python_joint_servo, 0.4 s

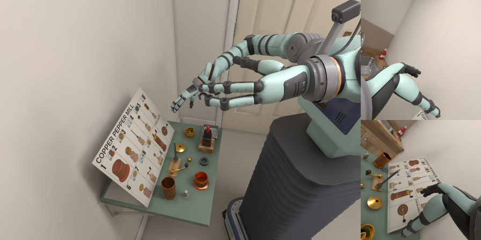R joints 10 70 -23 117 50 -42 36, 462 -323 1038, 33 0 -94, 87 38 31, 81, tips 13 -10 103, 20 89 104, 5 90 105. L joints 96 77 -53 125 -154 81 -46, 481 130 1501, 64 -75 -16, -76 -65 4, 81, tips 13 10 103, 18 -89 104, 3 -89 105. Torso joints 389. Base. Camera 595 397 1686, -12 -70 -70, -98 20 -3
right.servo_j([0.170, 1.222, -0.400, 2.039, 0.867, -0.736, 0.632])
right.gripper.move(0.081)
right.move_thumb(0.013, -0.010, 0.103)
right.move_index(0.020, 0.089, 0.104)
right.move_middle(0.005, 0.090, 0.105)
left.servo_j([1.674, 1.343, -0.921, 2.187, -2.685, 1.408, -0.802])
left.gripper.move(0.081)
left.move_thumb(0.013, 0.010, 0.103)
left.move_index(0.018, -0.089, 0.104)
left.move_middle(0.003, -0.089, 0.105)
torso.move(0.389)
base.move(0.000, 0.000, 0.000)

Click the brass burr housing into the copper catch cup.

right.servo_j([0.199, 1.156, -0.485, 1.999, 1.108, -1.007, 0.659])
left.servo_j([1.672, 1.343, -0.922, 2.189, -2.686, 1.407, -0.800])
